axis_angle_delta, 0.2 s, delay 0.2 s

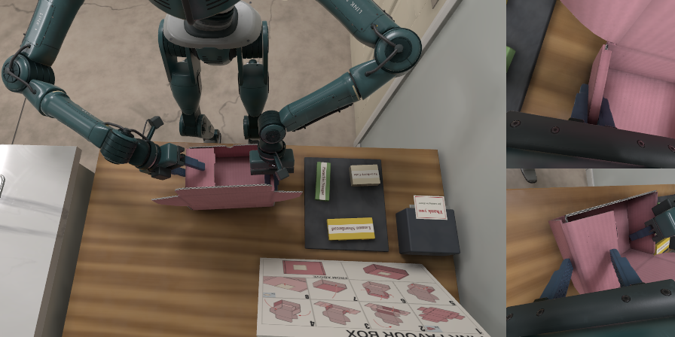R 452 -10 92, -5 58 -81, -7 81 58, 59. L 473 204 24, 45 4 -89, 9 -100 0, 9. Base. Camera 724 186 920, -32 -4 -95, -5 100 -3

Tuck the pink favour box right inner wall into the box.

right position: 0.0 0.3 -0.8; rotation: -1.00 -0.09 0.01 11.6; gripper: 4.6
left position: 0.1 -0.1 -0.1; rotation: 0.24 -0.93 -0.29 0.4; gripper: 0.0
base: 0.0 0.0 0.0
